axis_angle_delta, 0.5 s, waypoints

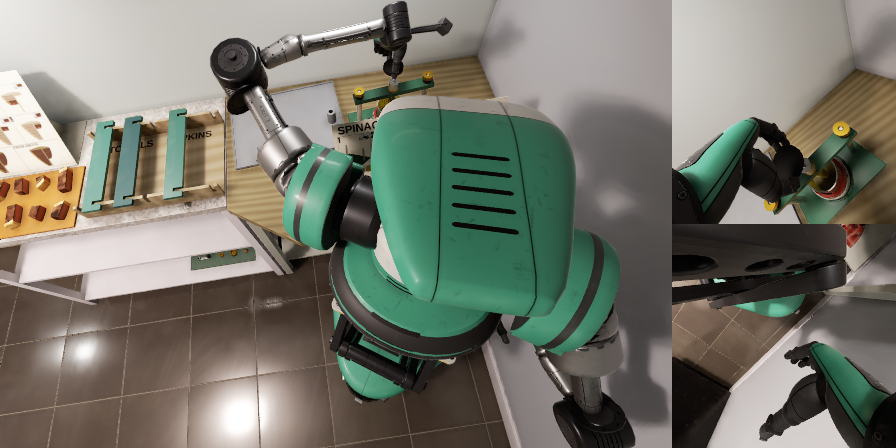R 36 -255 785, -67 -58 -46, 40 23 -89, 96, tips 15 -12 123, 21 106 124, 4 106 125, -13 107 122, -28 104 102. L 506 249 1095, -1 0 -100, -90 -43 1, 46, tips 15 -17 125, 24 -77 125, 6 -78 125, -10 -42 56, -22 -42 51. Base. Camera -212 14 1778, 33 24 -91, 43 -90 -8

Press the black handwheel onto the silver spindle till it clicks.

right position: 0.0 0.0 0.0
left position: 0.2 -0.4 -1.3; rotation: 0.01 -0.25 -0.97 1.2; gripper: 3.1; thumb: 0.4 -4.0 -1.3; index: -0.2 2.1 -0.5; middle: 0.0 2.1 -0.7; ring: 0.0 0.0 0.0; little: 0.0 0.0 0.0
